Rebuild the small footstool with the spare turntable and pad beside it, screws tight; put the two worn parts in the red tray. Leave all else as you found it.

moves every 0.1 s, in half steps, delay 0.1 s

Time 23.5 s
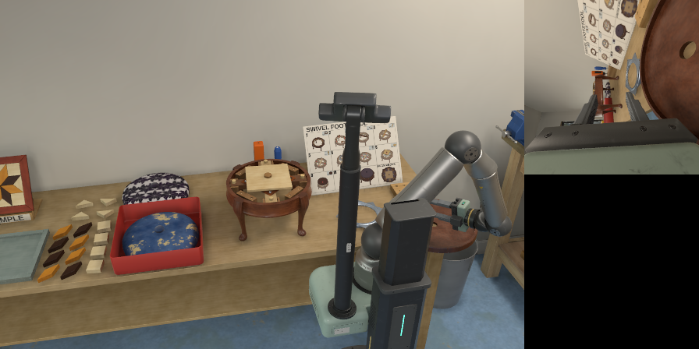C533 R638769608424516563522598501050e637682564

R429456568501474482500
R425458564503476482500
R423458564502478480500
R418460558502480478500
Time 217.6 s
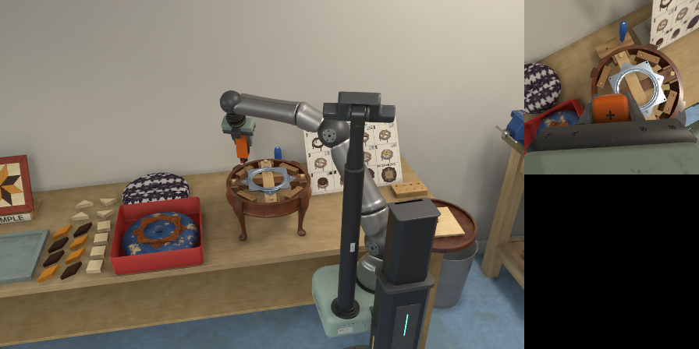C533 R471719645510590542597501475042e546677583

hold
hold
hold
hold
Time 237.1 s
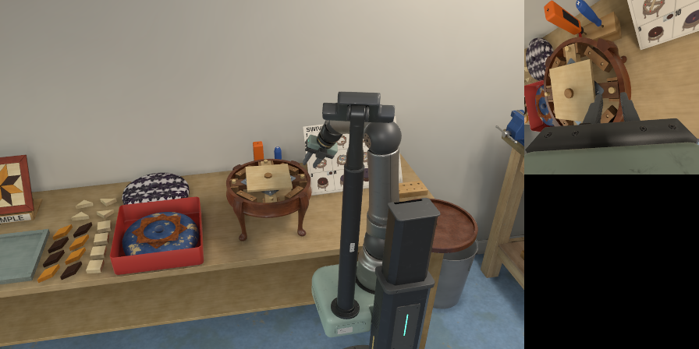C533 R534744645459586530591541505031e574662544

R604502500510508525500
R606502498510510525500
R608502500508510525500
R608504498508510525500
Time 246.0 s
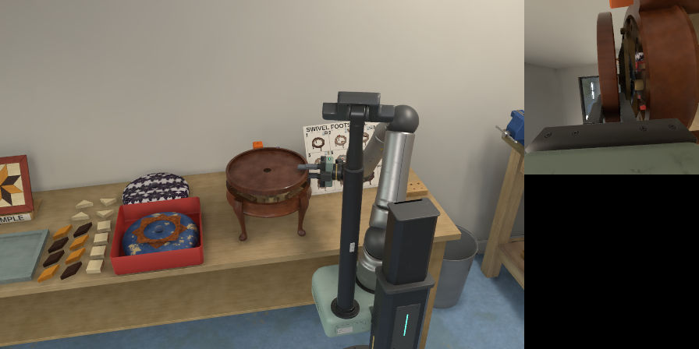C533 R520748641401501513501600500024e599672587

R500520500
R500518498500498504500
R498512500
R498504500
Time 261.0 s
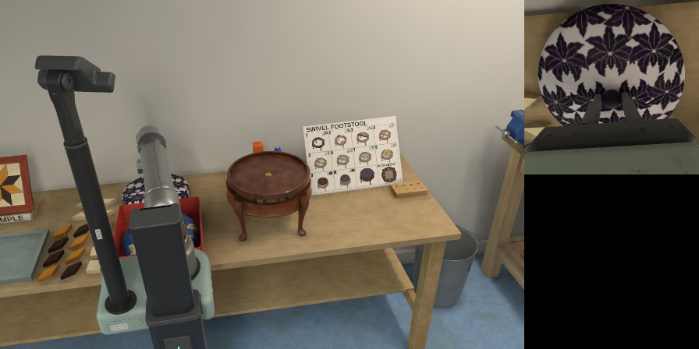C533 R365793693500600500599500517035e394701614

R506454500
R518424503
R530408504
R542402501
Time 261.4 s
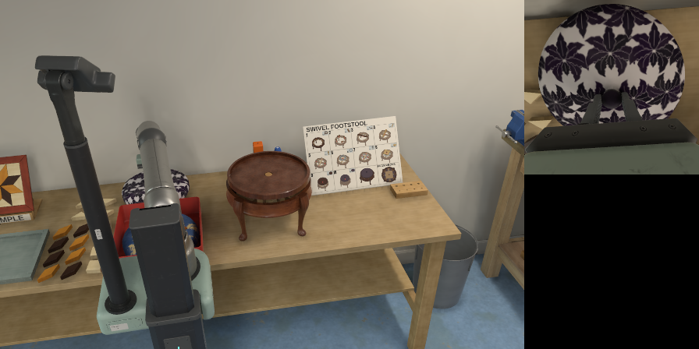C533 R367785693500600500599500517035e395695613

R550404492
R559412483
R567418479
R572424474
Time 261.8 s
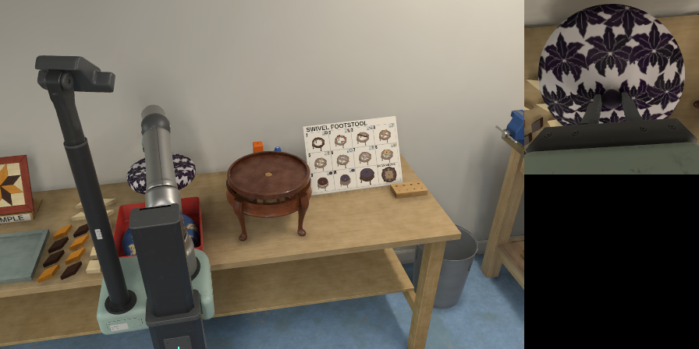C533 R377765691500600500599500517035e402679608

R574428470
R578432468
R580434468
R580436468
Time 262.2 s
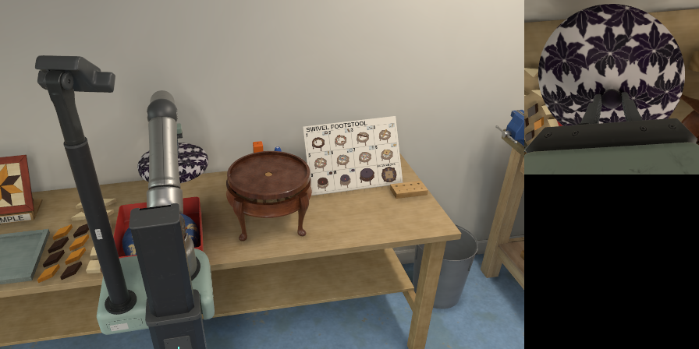C533 R394749685500600500599500517035e412663600

R582438468
R582442466e545456458
R584444465
R587452463
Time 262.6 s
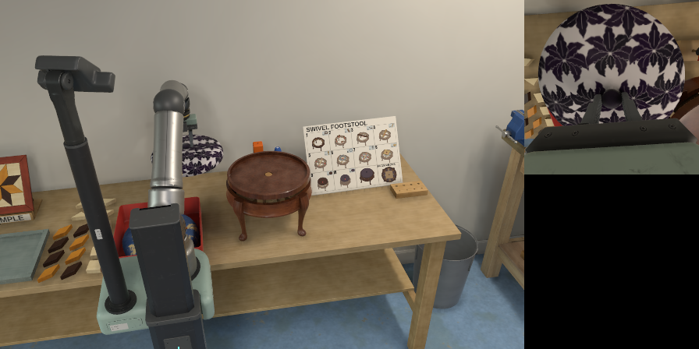C533 R411736677500600500599500517035e421652591

R591462463
R595472463
R595478461
R595484461
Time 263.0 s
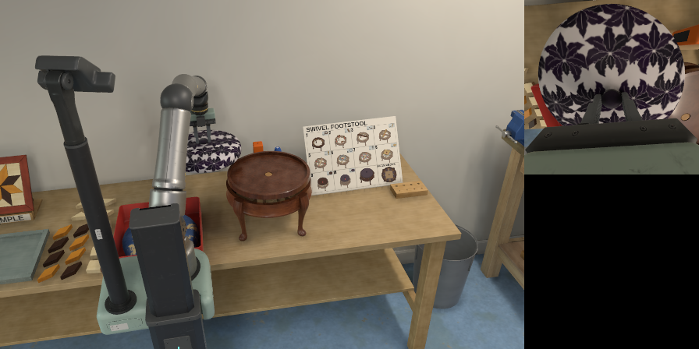C533 R432728669500600500599500517035e429645582

R597488460
R597490460
R597490460
R597492460
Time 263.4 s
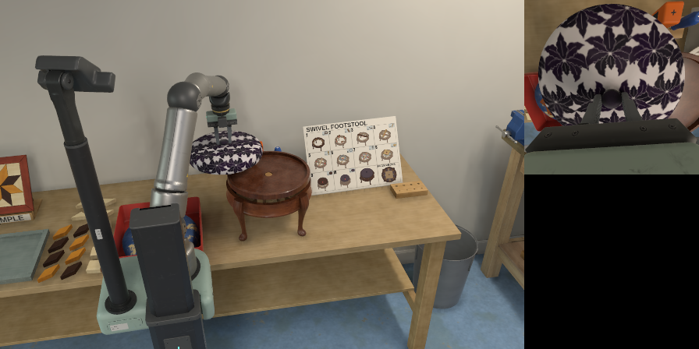C533 R453726660500600500599500517035e436641575

R599494460
R597498460500502500500
R597502460
R591514463
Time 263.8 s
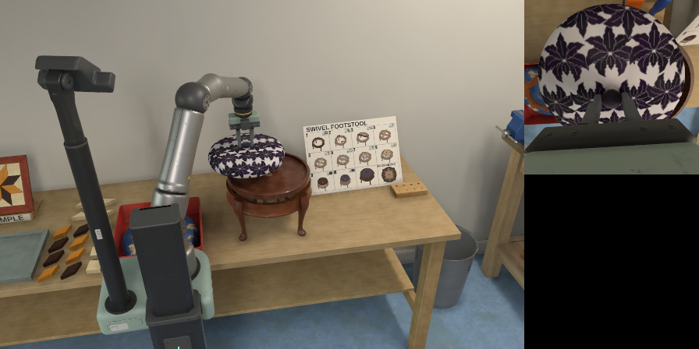C533 R474725652500600500599500516035e443641571

R580524468
R553532480
R525532490
R508520495
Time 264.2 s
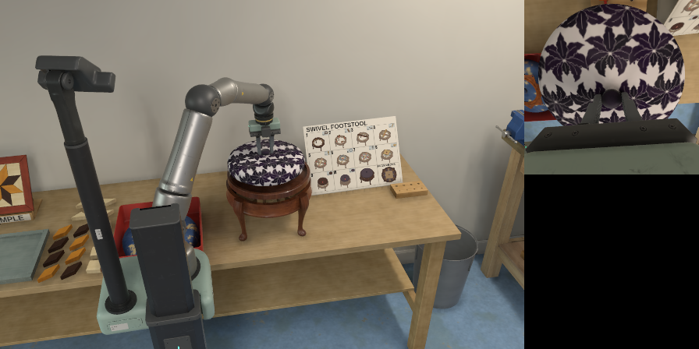C533 R491730645500600500599500516035e450642570

R502504498
hold
hold
R498510500
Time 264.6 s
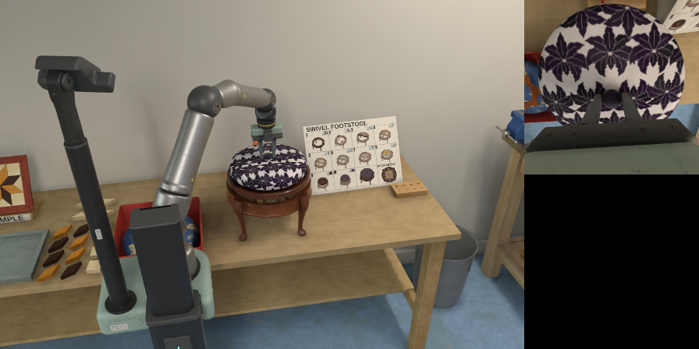C533 R492733644500600500599500516035e450643571

R498524500
R500528500
R500522500
R500512500
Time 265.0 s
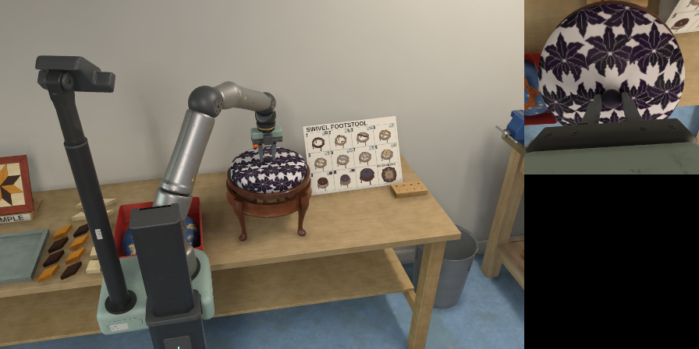C533 R492737645500600500599500516035e451644572

hold
hold
R498502500500500500523
hold
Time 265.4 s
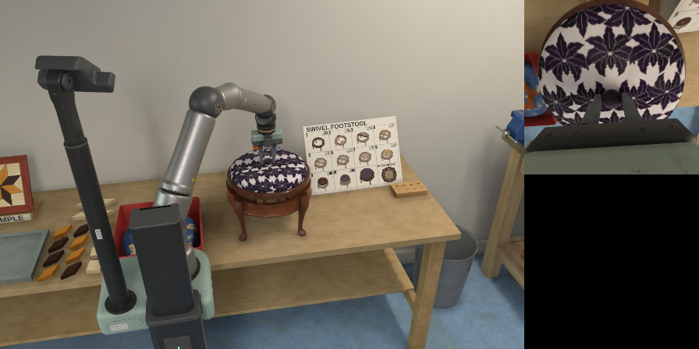C533 R492739645500600500599500516035e451644572

hold
hold
R500488498
R502468498
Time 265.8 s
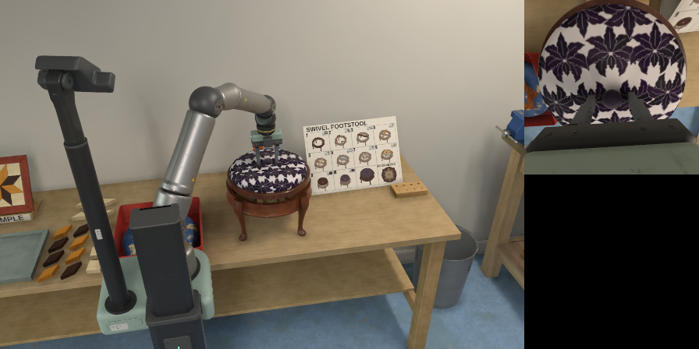C533 R492739645500600500599500516058e451645572

R503446488
R506428469
R508416453
R510418445
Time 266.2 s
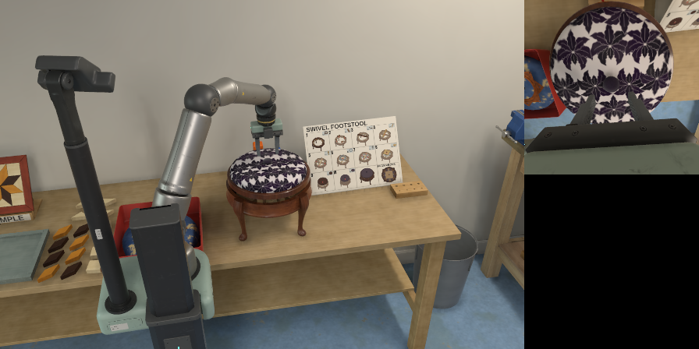C533 R493726640500600500599500516058e449641567

R506432449
R505450461
R504470478
R503488492
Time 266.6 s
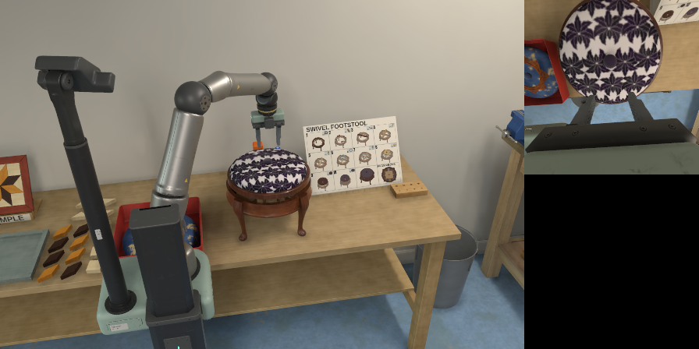C533 R494712630500600500599500516058e445635558

hold
hold
hold
hold
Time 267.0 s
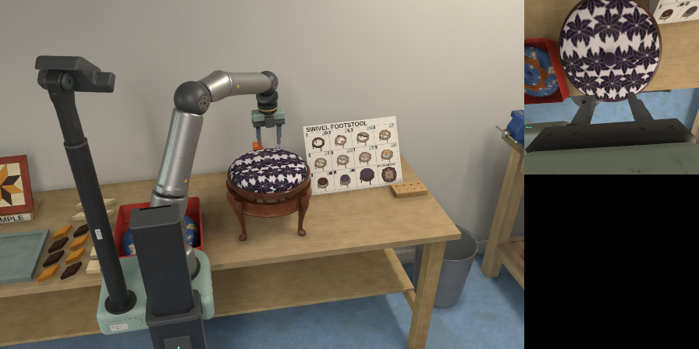C533 R495712630500600500599500516058e444634557

hold
hold
hold
hold
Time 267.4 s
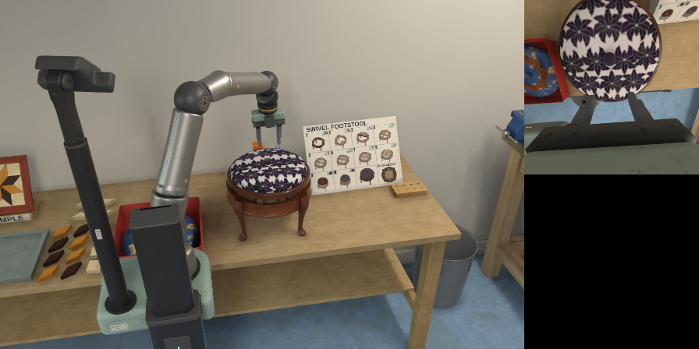C533 R495712630500600500599500516058e444634557

done
